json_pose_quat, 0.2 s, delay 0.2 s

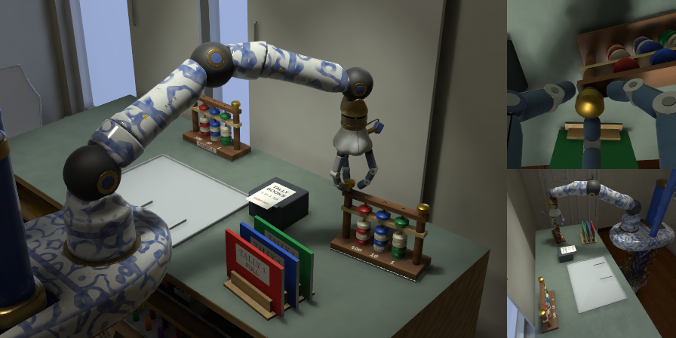R 620 -216 183, 0 0 -100, -57 -82 0, 35, tips 0 -26 146, 22 13 146, -22 13 146. Base. Camera -572 -1082 1029, 62 62 -49, 70 -71 -1
{"arm": {"position": [0.620, -0.216, 0.183], "rotation": [0.002, -0.955, 0.297, 0.000], "gripper": 0.035, "thumb": [0.000, -0.026, 0.146], "index": [0.022, 0.013, 0.146], "middle": [-0.022, 0.013, 0.146]}, "base": [0.000, 0.000, 0.000]}

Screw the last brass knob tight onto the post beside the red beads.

{"arm": {"position": [0.620, -0.215, 0.184], "rotation": [0.003, -0.983, -0.183, -0.002], "gripper": 0.039, "thumb": [0.000, -0.027, 0.146], "index": [0.024, 0.014, 0.147], "middle": [-0.025, 0.015, 0.146]}}
